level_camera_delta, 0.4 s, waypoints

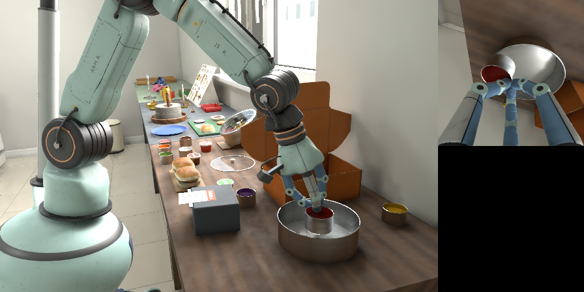R 182 335 623, 32 95 -3, -2 4 100, 0, tips 0 -8 146, 6 4 145, -6 3 145. Base. Camera 444, -2 30 95, 100 5 0

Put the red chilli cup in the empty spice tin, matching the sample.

R518500508499476499501t501514492i486491490m509489493 B499500500
